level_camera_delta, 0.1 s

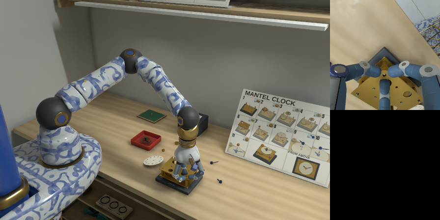R 77 705 840, 0 100 0, -95 0 32, 13, tips 0 -16 132, 13 7 132, -12 6 131. Base. Camera 766, 0 45 89, 100 0 0

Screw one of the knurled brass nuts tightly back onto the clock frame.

R500500500500491500502t500499500i501501500m499501500
